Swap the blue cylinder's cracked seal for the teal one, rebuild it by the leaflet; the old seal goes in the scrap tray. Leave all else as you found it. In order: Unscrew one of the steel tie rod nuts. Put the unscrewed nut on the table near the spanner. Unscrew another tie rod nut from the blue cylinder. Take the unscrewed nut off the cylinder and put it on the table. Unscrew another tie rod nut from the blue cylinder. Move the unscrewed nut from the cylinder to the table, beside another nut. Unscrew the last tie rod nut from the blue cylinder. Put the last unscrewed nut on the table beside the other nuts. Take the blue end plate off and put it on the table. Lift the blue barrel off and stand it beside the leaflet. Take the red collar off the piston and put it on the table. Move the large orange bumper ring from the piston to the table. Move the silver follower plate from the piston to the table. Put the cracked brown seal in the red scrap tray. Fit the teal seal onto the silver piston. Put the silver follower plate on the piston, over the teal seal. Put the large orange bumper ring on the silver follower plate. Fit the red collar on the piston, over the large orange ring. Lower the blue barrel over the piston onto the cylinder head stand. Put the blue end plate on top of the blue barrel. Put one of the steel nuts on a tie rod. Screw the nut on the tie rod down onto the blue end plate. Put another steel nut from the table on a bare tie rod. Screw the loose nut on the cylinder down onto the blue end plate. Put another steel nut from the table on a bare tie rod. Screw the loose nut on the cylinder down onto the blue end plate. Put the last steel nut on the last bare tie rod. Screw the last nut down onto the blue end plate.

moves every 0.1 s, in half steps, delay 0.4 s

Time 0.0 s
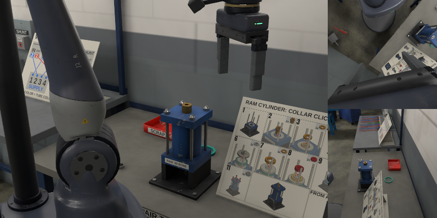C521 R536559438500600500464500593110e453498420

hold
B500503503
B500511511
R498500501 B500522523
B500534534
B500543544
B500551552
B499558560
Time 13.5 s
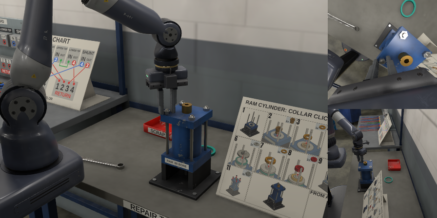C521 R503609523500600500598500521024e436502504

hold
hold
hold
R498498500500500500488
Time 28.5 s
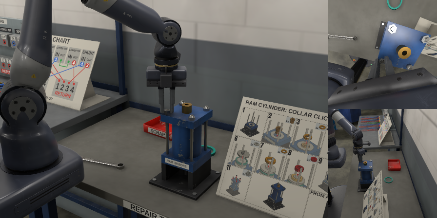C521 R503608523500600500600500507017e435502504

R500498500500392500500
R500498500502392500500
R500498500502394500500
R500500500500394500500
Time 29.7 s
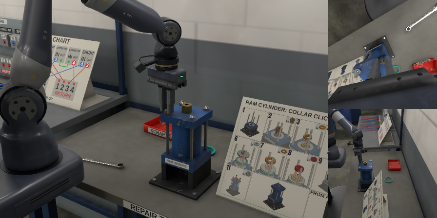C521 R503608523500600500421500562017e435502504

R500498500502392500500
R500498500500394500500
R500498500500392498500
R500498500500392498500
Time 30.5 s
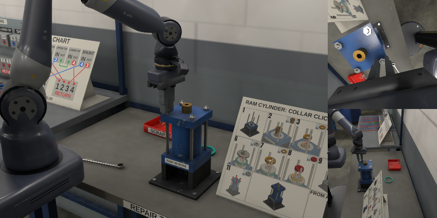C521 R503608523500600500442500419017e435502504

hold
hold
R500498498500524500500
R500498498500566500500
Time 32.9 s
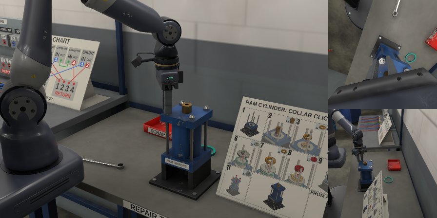C521 R503608523500600500504500600025e435502504

R500498500500608500500
R498498500500608500500
R500500500500608500500
R500500500500608500500
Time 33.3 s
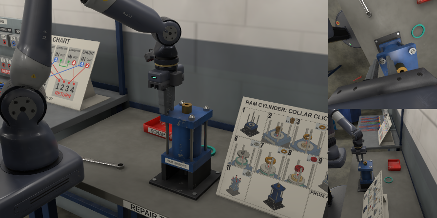C521 R503608523500600500568500574025e435502504

R500500498500584500500
R498498498500540500500
hold
R500500500
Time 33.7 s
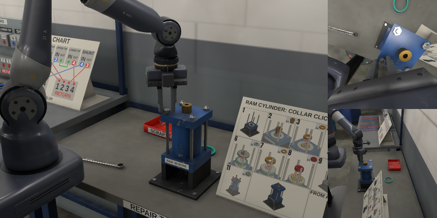C521 R503608523500600500600500502025e435502504

hold
hold
hold
R500498500500500500488
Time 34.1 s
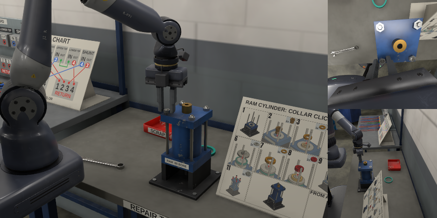C521 R502608523500600500593500464025e435502504

hold
hold
hold
R500500500500476500500
R500500500500432500495
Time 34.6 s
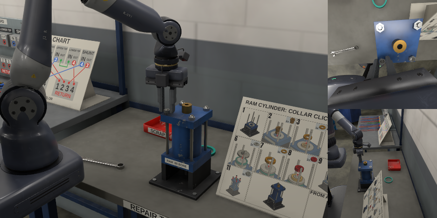C521 R503608523500600500593500464017e435502504

R500500500500400500500
R500500500500390500500
R500498498500392500500
R500498500500390500500
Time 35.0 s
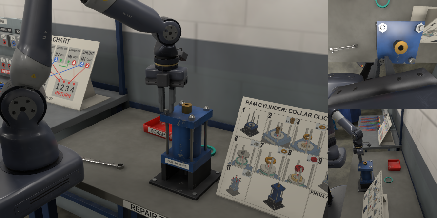C521 R503608523500600500597500478017e435502504

R500498500500390500500
R500498500500390500500
R500498500500388500500
R500498500500388500500
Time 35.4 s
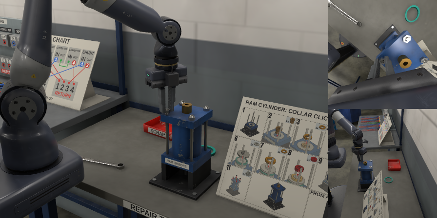C521 R502608523500600500583500555017e435502504

R500498500502390500500
R502498500502392500500
R502498500500392500500
R500498500500392500500
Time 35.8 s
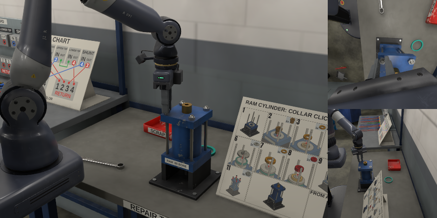C521 R502608523500600500515500599017e435502504

R500498500500390500500
R500496502500390498500
R500496502500390500500
R500496502500388500500
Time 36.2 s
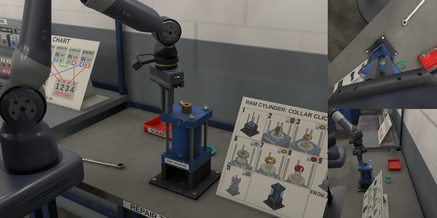C521 R502608523500600500438500578017e435502504

R500496502502390500500
R500496502502392500500
R500496502502390500500
R500496502500388500500
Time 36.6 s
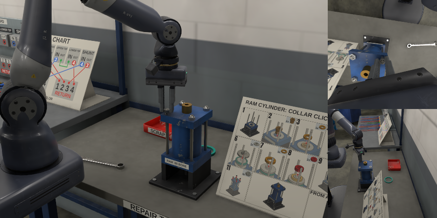C521 R503608523500600499400500506017e435502504

R498498500500416500500
R498500500502460500500
hold
R500498500500500500500
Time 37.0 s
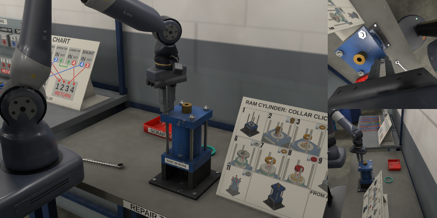C521 R503607523500600500428500431017e435502504

hold
R498500500
hold
hold
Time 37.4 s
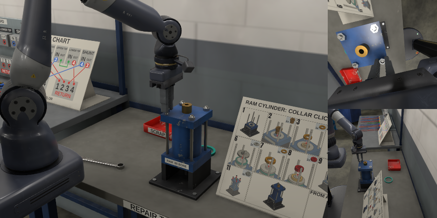C521 R503607523500600500450500414017e435502503

hold
R500486500
R498474500500502500500
R496472500500510500500
R490478501500520500500
R472486504500536500500
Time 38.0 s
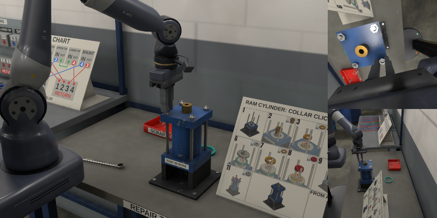C521 R503607523500600500450500414017e435502503

R450494505500552500500
R432508506500564500500
R420524509500576500500
R420546509500580502500
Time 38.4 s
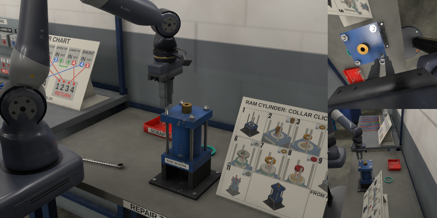C521 R502602523500600500443500418017e431501503

R428566509500584502500
R444582506500586500500
R458592505500588500500
R470594502502586500500
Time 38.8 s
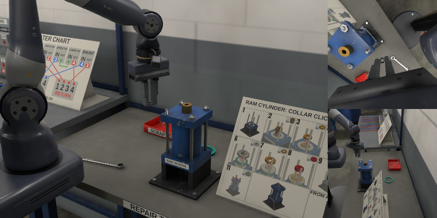C521 R488604525500600500412500452017e422499501

R480596501502584500500
R488598501500584500500
R492598501500578500500
R496596500500548500500
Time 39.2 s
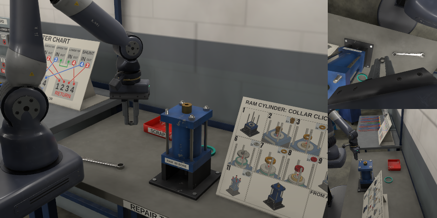C521 R475621527500600499401500515017e425499503

R500592500
R500580498502502500500
R500564498
R500546498
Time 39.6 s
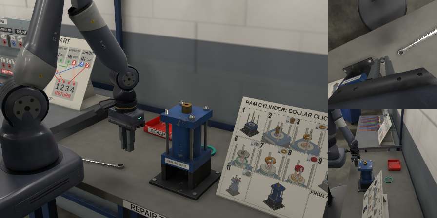C521 R472646527500600500432500573017e449509516

R500530500
R498514500
hold
hold
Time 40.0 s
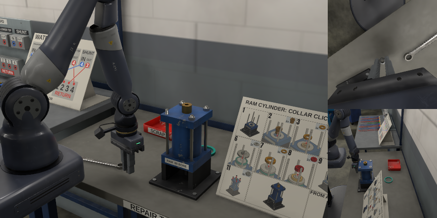C521 R472662527499600500434499575017e461519522

hold
hold
R500502498
R500504500
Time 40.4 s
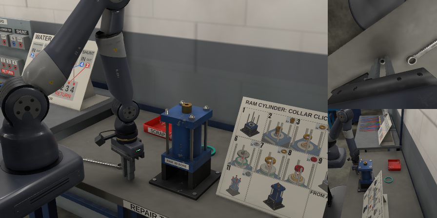C521 R472666527500600500434499575017e465523524

R500506500
R500506500
R500506498
R500506498
R500506500
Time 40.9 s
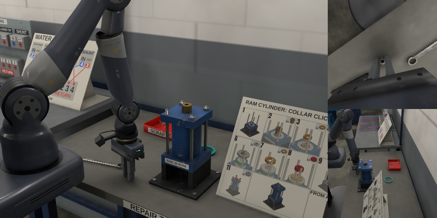C521 R472666528500600501434499575017e465523524

R500500500
hold
hold
hold
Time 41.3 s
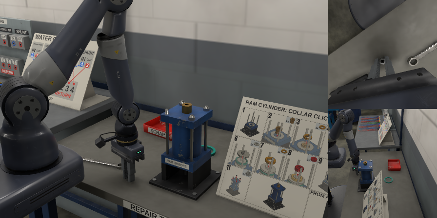C521 R472668527500600501434499575017e466524525

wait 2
R498500498500500500512
hold
R500500500
hold
R500494500
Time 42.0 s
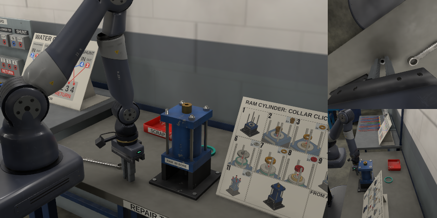C521 R472668527500600501434499575017e466524525

R500478498
R500458498500504498496
R500438500500514498500
R500422500500526500500
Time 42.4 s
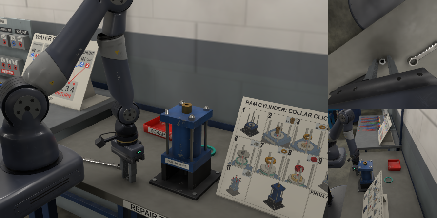C521 R472668528500600500434499575029e466524525

R506410500500536500500
R512402499500542500500
R516402501500544502500
R522402501500546502500
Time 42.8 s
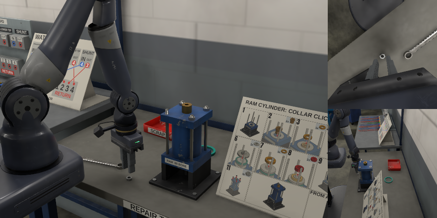C521 R472657527500600500439500579025e459517521

R528404500500550500500
R536406502500556500500
R546410503500562502500
R554414502500564502500
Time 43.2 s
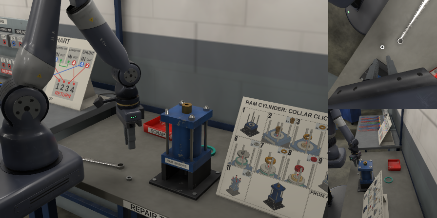C521 R475635528500600500467500594025e439504511

R564420502500570500500
R574428503500576500500
R584440504500580502500
R592452504500586500500
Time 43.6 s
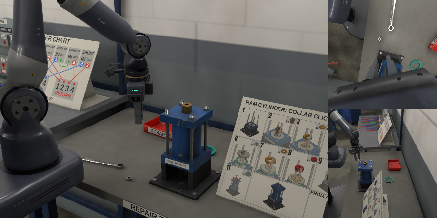C521 R483615528500600500509500600025e426499503

R598466504498592500500
R596480502500596500500
R594494504500600500500
R588504502500600500500
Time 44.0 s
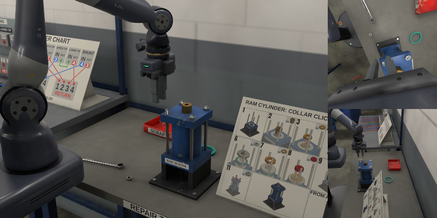C521 R500600528500600500563500578025e428500503

R568514501500590498500
R550518501500580498500
R532518500500568498500
R520518501500556498500
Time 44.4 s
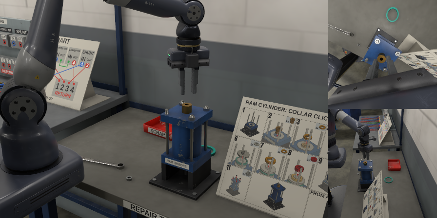C521 R520596529499600500599501516025e443505506

R510516501500548498500
R506516500500538500500
R502524500500524500500
R500532500
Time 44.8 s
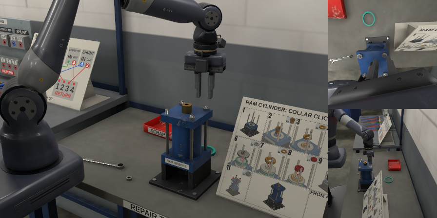C521 R530600529500600500592500460025e454510508

R498530500
R498522498
R498512498
R498502498500500500484
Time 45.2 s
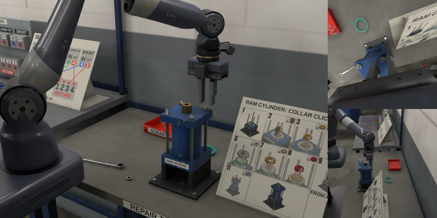C521 R532605529500600500580500439025e457512509

hold
R498498500
hold
hold
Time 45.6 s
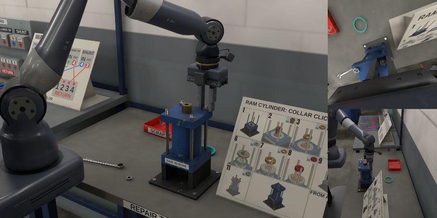C521 R532610529500600500580500440025e458513509

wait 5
R496498502500458500500
R496498502500414500500
R498498502500394500500
R498498502500394500500
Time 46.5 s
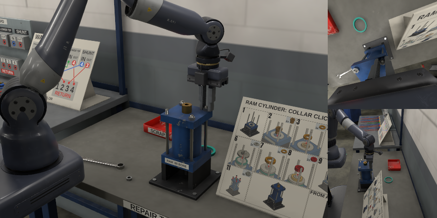C521 R532609529500600500580500440016e458513509

R498498500500394500500
R500498502500394500500
R500498502500394500500
R502498502500394500500
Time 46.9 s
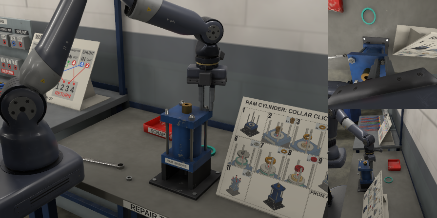C521 R532609529500600499599500486016e458513509

R502498502500394500500
R502498502502394500500
R504498504502396500500
R504498504500396500500
